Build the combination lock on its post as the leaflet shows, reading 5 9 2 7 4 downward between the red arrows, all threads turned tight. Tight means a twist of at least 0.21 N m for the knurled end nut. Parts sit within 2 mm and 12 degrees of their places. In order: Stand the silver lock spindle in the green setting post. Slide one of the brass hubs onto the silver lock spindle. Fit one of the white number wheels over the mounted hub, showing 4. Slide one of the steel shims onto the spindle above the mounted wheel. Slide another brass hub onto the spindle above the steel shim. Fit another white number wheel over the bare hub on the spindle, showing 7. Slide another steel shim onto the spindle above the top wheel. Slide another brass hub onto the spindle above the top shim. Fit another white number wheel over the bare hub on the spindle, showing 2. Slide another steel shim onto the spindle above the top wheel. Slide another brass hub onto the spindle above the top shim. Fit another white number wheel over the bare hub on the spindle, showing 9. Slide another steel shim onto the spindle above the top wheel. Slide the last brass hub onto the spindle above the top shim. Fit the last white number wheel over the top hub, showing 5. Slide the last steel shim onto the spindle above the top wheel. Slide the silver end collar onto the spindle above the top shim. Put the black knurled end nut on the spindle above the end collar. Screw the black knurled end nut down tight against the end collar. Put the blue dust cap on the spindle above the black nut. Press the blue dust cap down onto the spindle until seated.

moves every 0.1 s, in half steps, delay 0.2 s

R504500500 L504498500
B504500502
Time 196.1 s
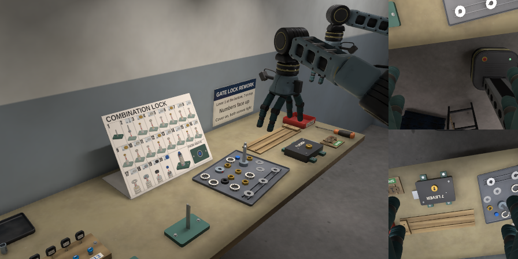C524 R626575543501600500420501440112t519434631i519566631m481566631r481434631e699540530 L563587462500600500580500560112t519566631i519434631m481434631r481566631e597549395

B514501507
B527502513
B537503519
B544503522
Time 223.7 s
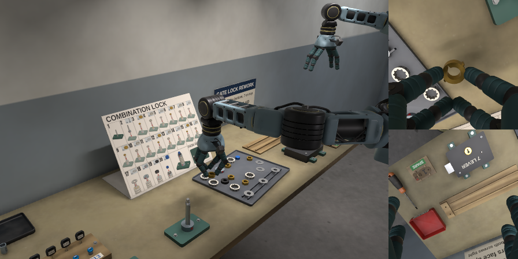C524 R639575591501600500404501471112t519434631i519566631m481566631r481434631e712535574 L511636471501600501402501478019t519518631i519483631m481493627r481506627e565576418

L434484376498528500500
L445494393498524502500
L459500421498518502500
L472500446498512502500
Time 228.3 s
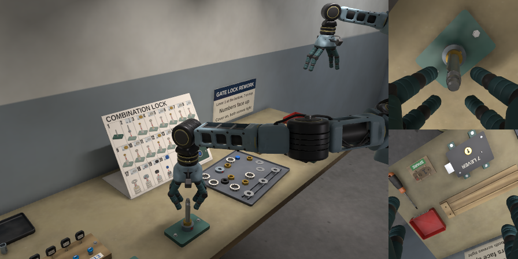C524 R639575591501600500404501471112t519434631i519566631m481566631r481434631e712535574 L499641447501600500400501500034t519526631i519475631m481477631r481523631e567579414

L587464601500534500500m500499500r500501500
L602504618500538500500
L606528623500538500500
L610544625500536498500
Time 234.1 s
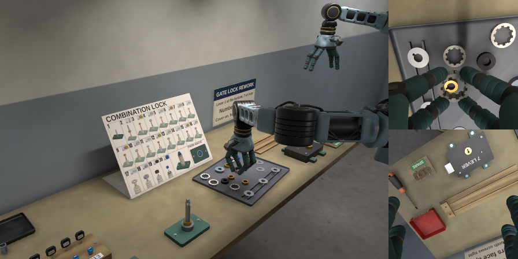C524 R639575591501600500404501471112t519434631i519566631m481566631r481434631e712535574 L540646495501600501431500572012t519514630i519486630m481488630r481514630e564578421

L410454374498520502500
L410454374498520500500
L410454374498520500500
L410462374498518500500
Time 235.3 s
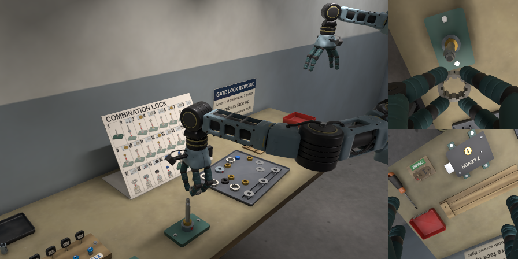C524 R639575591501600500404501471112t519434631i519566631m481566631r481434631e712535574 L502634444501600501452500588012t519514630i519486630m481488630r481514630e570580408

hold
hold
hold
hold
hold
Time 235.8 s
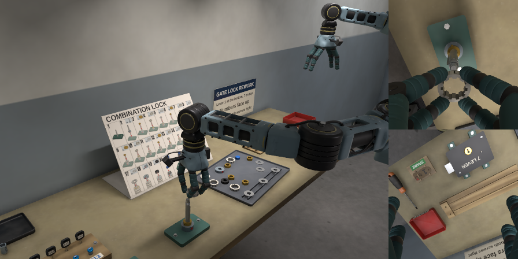C524 R639575591501600500404501471112t519434631i519566631m481566631r481434631e712535574 L502634443501600500453500588012t519514630i519486630m481488630r481514630e570580408

L504496502t499495498i501512495m501510495r501488495
Li501512495m501510495r501488495
Li501512495m501510496r501488495
Li501512495m501509496r501488495
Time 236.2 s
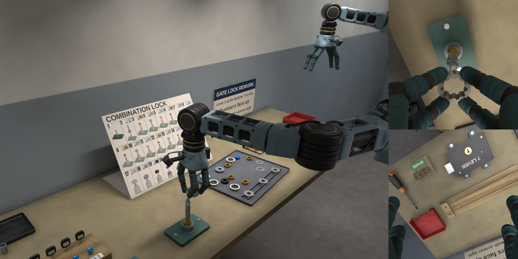C524 R639575591501600500404501471112t519434631i519566631m481566631r481434631e712535574 L502634443501600500453500588012t519515630i519487630m481488629r481514630e570580408

Lt499494498i501511495m501509496r501488495
Li501511495m501509496r501488495
Li501511496m501509496r501488495
L502500498i501511496m501509496r501488495
L489506491i501511496m501510496r501488495
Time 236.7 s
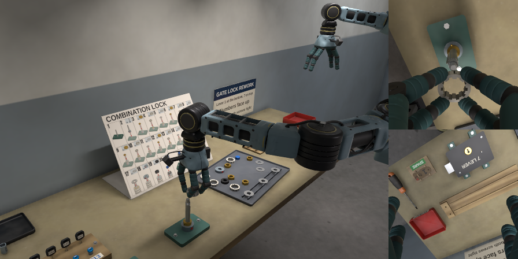C524 R639575591501600500404501471112t519434631i519566631m481566631r481434631e712535574 L502634443501600500453500588012t519515630i519487630m481488629r481514630e570580408

L479516485502500500500i502511496m501510496r502488495
L479532487500500502500i502512495m502510496r502488495
L490546493498500506500i502512495m502510496r502488495
L500564498495500510500i502512495m502510496r502488495
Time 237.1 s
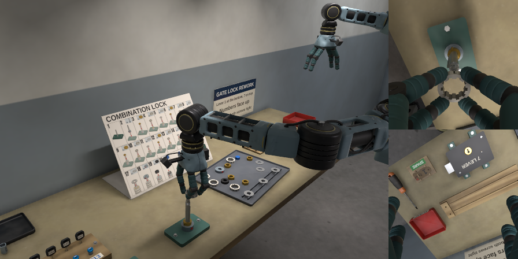C524 R639575591501600500404501471112t519434631i519566631m481566631r481434631e712535574 L500635442501600501452500588012t519515630i519486630m481488629r481514630e569580410

L506576500493500514500i502511496m502510496r502488495
L508576501493500514500i502511496m502510496r502488495
L508568501495500514500i502511496m502510496r502488495
L508552501495500510500i502512495m502510496r502488495
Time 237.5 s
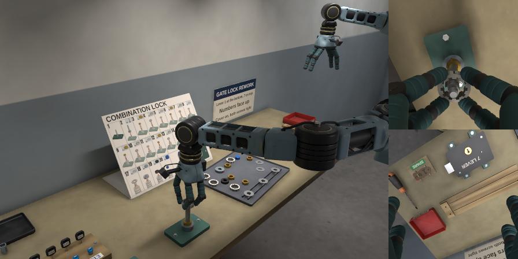C524 R639575591501600500404501471112t519434631i519566631m481566631r481434631e712535574 L498646441496600497452500588012t519515630i519486630m481488629r481514630e570582409

L506540502497500508500i502512495m502510496r502488495
L506526502i502512495m502510496r502488495
L504518500i502512495m502510496r502488495
L500510498i502512495m502510496r502488495
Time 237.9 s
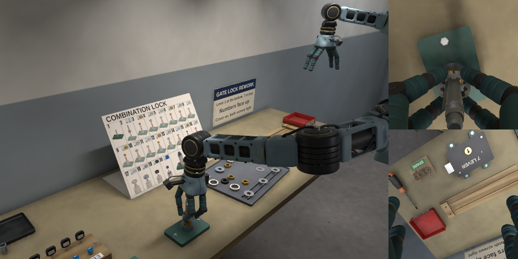C524 R639575591501600500404501471112t519434631i519566631m481566631r481434631e712535574 L499655442490599495452500588012t519515630i519486630m481488629r481514630e570584408

L496504496502500498500i502512495m502510496r502488495
L494502494507500488500i502511496m502510496r502488495
L494502496513500477500i502511496m502510496r502488495
L498504498513500477500i502511496m502510496r502488495
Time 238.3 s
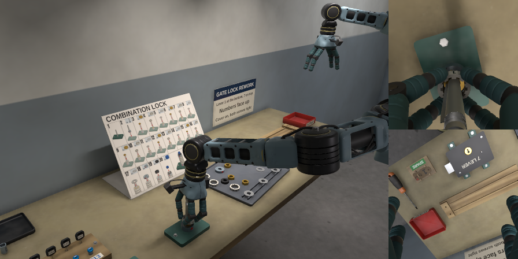C524 R639575591501600500404501471112t519434631i519566631m481566631r481434631e712535574 L499657441490599495452500588012t519515630i519487630m481488629r481514630e569584409

L502504500i502511495m502510495r502488494
L504500502i502511495m502510495r502488494
Li502511495m502510496r502488495
Li502511496m502510496r502488495
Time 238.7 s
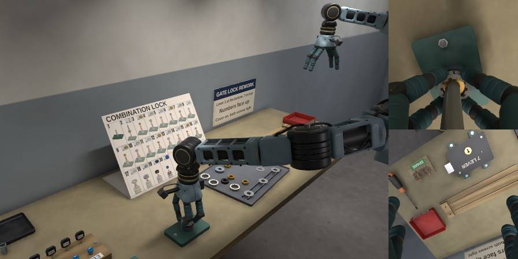C524 R639575591501600500404501471112t519434631i519566631m481566631r481434631e712535574 L498658441501600501452500588012t519515630i519487630m481488629r481514630e567584413

Li502511496m502510496r502488495
Lt499496499i502508497m502508497r502490496
Li502509496m502508497r502490496
L502500500t499495498i502510496m502508497r502489496
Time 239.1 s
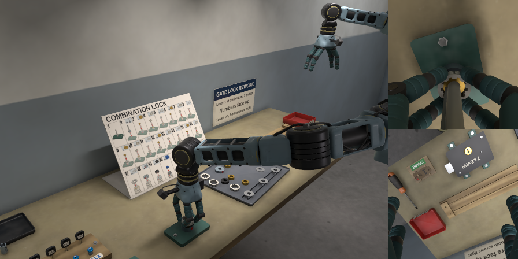C524 R639575591501600500404501471112t519434631i519566631m481566631r481434631e712535574 L498658441502600501452500588012t519515630i519486630m481488629r481514630e567584413

L504504500i502510496m502509497r502489496
L504508500i502511496m502509497r502489496
Lt499494498i502511495m502510496r502489495
Li502511495m502510496r502488495
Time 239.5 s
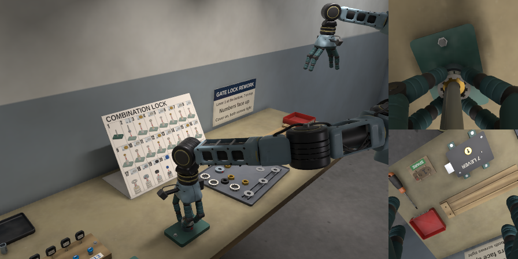C524 R639575591501600500404501471112t519434631i519566631m481566631r481434631e712535574 L498659441502600501452500588013t519515630i519486630m481488630r481514630e567584413

L502500500i502512495m502510496r502488495
Li502511496m502510496r502488496
Li502511496m502510496r502488496
Li502511495m502510495r502488495
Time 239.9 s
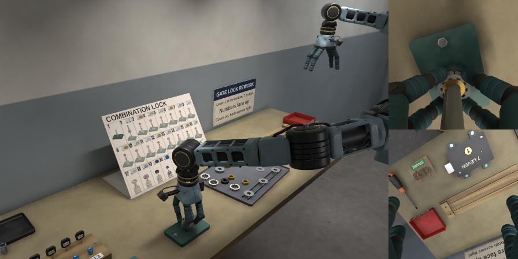C524 R639575591501600500404501471112t519434631i519566631m481566631r481434631e712535574 L498659441501600501452500588013t519515630i519487630m481488630r481514630e567584414

Li502511496m502510496r502489495
Lt499502501i502503500m502502500r502497499
Lt500516504i501483505m501483505r501514504
Lt500530505i500463505m500462505r500535505
Lt500538502i500458503m500453502r500543503
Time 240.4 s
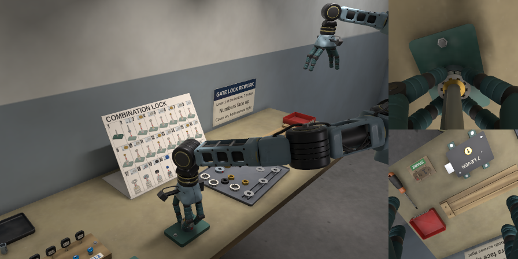C524 R639575591501600500404501471112t519434631i519566631m481566631r481434631e712535574 L498659441501600501452500588029t518525633i519479633m481480633r481520632e567584414

Lt500535497i500463497m500462497r500539497
Li500476495m500477495r500525495
Lt500511497i500487496
hold
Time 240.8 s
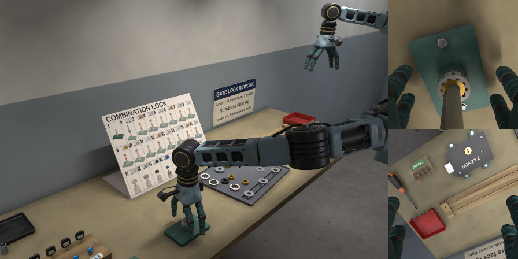C524 R639575591501600500404501471112t519434631i519566631m481566631r481434631e712535574 L498659441502600501452500588106t518562632i519440633m481439633r481560633e567584414

L504494500t500495499i500504499m500505499r500495499
L504472500t500488500i500511500m500512500r500488500
L504442500t500489500i500511500m500512500r500488500
L502400500t500489500i500511500m500512500r500488500
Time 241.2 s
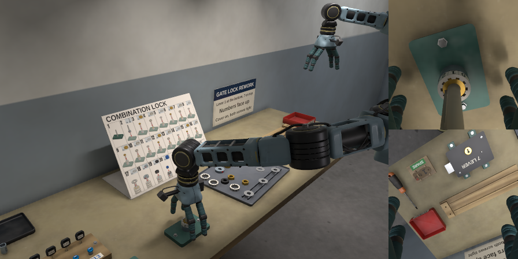C524 R639575591501600500404501471112t519434631i519566631m481566631r481434631e712535574 L498658441502600501452500588104t518560631i519440632m481441631r481560631e567584413

L506370504500502500500t500489499i500510499m500511499r500489499
L521364519500512500500t500489496i500511498m500512494r500488495
L545378539500526500500t500488488i500511492m500513488r500488488
L573420567498544500500t500484482i500514485m500517482r500483482
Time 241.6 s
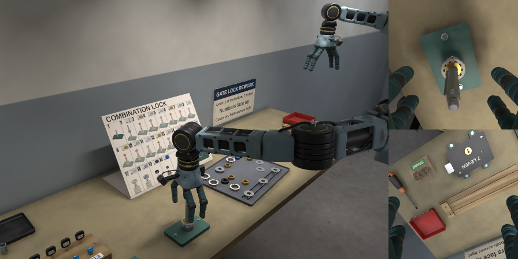C524 R639575591501600500404501471112t519434631i519566631m481566631r481434631e712535574 L500639443501600501455499589072t518543629i519455630m481457628r481543629e569582410

L598462592498558500500t500486485i500515483m500514485r500486485
L615500609498558498500t500490489i500513486m500510489r500489489
L624524614500554498500t500497496i500509490m500503495r500496495
L626538616500548498500t500498498i500503496m500502497r500498497
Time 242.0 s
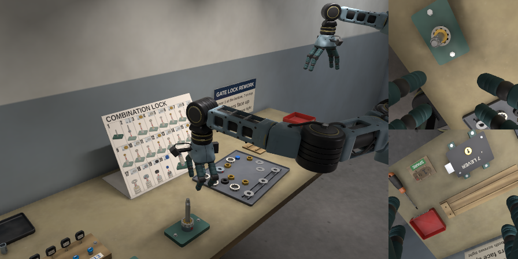C524 R639575591501600500404501471112t519434631i519566631m481566631r481434631e712535574 L511632455500600500479500598041t518527612i519470615m481472613r481528613e571581406

L626542616502544498500i500499500m500500499r500501500e489496517
Re500494500 L626544618502542498500t500497499i500502500m500503499r500497499e482492529
L628546618502540498500t500499500i500501500m500501500r500499500e477490544
L628548618502540498500t500498499i500504498m500503498r500496498e470490560
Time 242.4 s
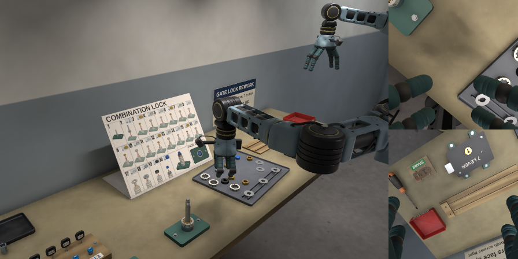C524 R639575591501600500404501471112t519434631i519566631m481566631r481434631e712535574 L530638473500600499503501600035t518525610i519473611m481474610r481526611e570581408

L628546616502542498500t500501500i500500499m500499500r500500499e466490570
L626546616502542498500m500499500e464490589
L626546616500542498500e464488601
L628546616500540498500
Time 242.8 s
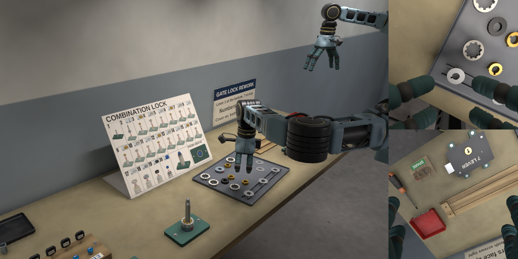C524 R639575591501600500404501471112t519434631i519566631m481566631r481434631e712535574 L549645492500600499525501597033t518525610i519475610m481475610r481525610e565579418

L628546616502540498500
L628546614502540498500
L624546612502540500500
L611546599502536500500
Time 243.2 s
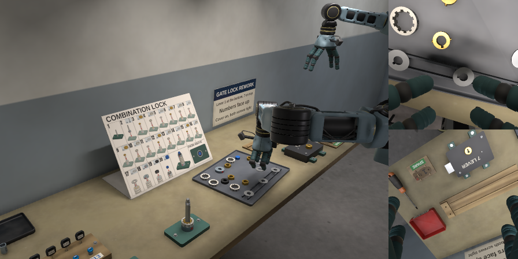C524 R639575592501600500404501471112t519434631i519566631m481566631r481434631e712536574 L568653510500600499546501589034t518525610i519474610m481475610r481525610e560579437

L594542584502530498500
L570534562502520498500
L549526541502514498500
L529516520
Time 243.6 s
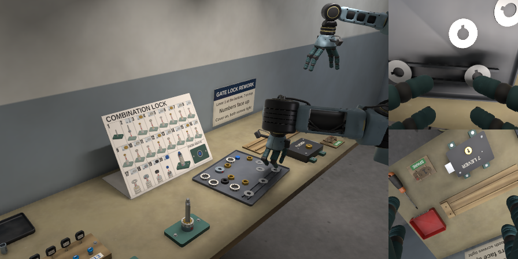C524 R639575592501600500404501471112t519434631i519566631m481566631r481434631e712536574 L584660525500600498561501579034t518525610i519474610m481475610r481525610e561581456

hold
hold
L502500500502500500500
L502500500
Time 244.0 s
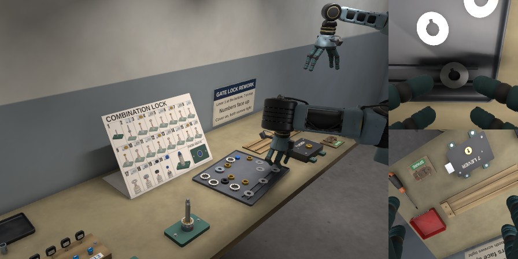C524 R639575592501600500404501471112t519434631i519566631m481566631r481434631e712536574 L587661527500600499563500578034t518525610i519474610m481475610r481525610e562582460

hold
L500502500
L496516502
L490532507
L490542507
L494540504
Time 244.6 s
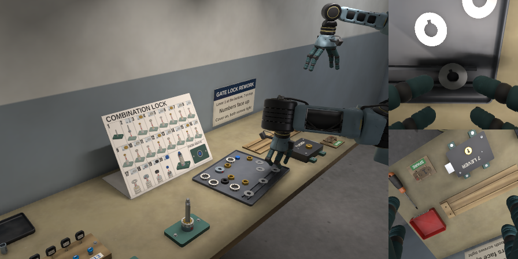C524 R639575592501600500404501471112t519434631i519566631m481566631r481434631e712536574 L586663528500600499563500578034t518525610i519474610m481475610r481525610e562583460

L498528500
hold
hold
L502504498
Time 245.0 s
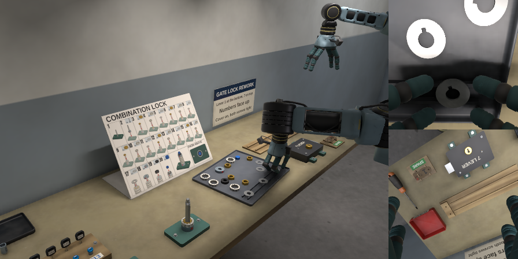C524 R639575592501600500404501471112t519434631i519566631m481566631r481434631e712536574 L585668529500600499563500578034t518525610i519474610m481475610r481525609e562586461

R500500498
Lr500501501
Lt500496499i500504499m500505500r500495500
hold
L502504498t500496499m500505500r500495500
